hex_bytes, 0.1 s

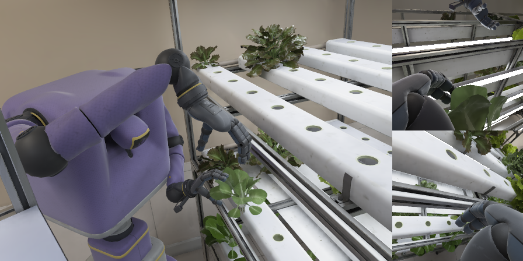R 19 314 588, -6 100 -1, 86 5 -51, 83, tips 17 -11 104, 26 92 107, 7 92 107. L 17 600 857, 89 19 -42, -18 98 6, 83, tips 18 17 101, 26 -91 107, 7 -91 107. Camera 1565, -5 41 91, 99 11 0

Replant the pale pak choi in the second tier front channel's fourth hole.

80080080080080080000080080080080080080080080080074F8038727FB79E7EF109800800800800800800800800800
